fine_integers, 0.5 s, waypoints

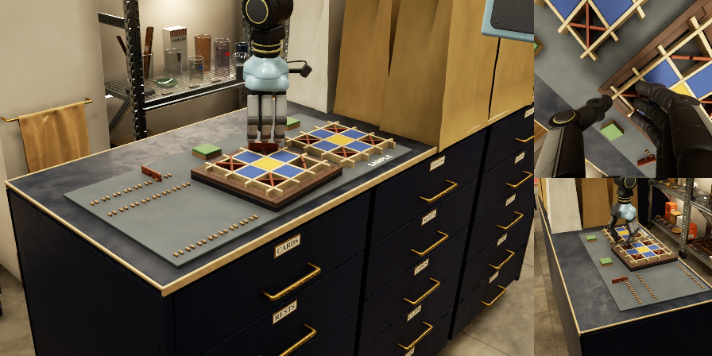R 726 -5 85, 6 -4 -100, -72 69 -7, 34, tips 0 -30 176, 30 28 178, 0 28 178, -30 27 177. Base. Camera -117 997 574, 58 -70 -42, -76 -65 2
72637,-514,8480,-12270,28531,-978,3422,0,-2994,17563,3035,2793,17783,0,2758,17775,-3034,2651,17717,0,0,0

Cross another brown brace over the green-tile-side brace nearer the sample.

72666,-488,6975,-12270,28546,-1008,3556,0,-2923,17558,3034,2761,17778,0,2913,17829,-3034,2951,17901,2,0,-6
